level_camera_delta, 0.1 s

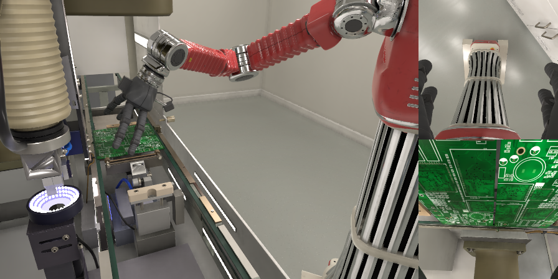R -225 288 669, -55 82 -17, 38 6 -92, 126, tips 18 -97 130, 18 98 131, -18 98 131, -18 -97 132. L 401 81 332, 0 100 0, -92 0 38, 126, tips 18 74 147, 18 -74 147, -18 -74 147, -18 74 147. Camera 434, 1 41 91, 100 -2 0

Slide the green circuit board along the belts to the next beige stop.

R512487500497500498500t500500500i500499501m500500499r500499499 L500500500
